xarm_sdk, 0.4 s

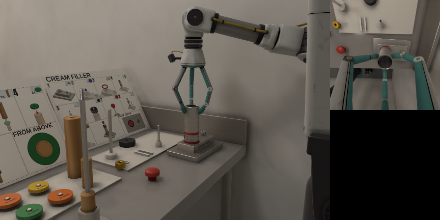R 484 -459 158, 0 0 -100, -45 -89 0, 43, tips 0 -28 198, 24 15 199, -25 14 199. Base. Camera 1 391 371, 56 -80 -22, -82 -57 0
arm.set_servo_cartesian([484.2, -459.0, 157.7, -180.0, -0.1, -26.7])
arm.set_gripper_position(211)
arm.move_thumb(0.0, -27.7, 198.2)
arm.move_index(24.0, 14.7, 198.8)
arm.move_middle(-24.8, 13.9, 198.9)
base.move(0.0, 0.0, 0.0)

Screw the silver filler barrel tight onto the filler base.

arm.set_servo_cartesian([483.8, -458.6, 158.3, -180.0, 0.0, -34.7])
arm.set_gripper_position(238)
arm.move_thumb(0.0, -30.3, 198.3)
arm.move_index(26.6, 16.1, 199.0)
arm.move_middle(-28.1, 14.9, 199.1)
base.move(-0.1, 0.0, 0.0)
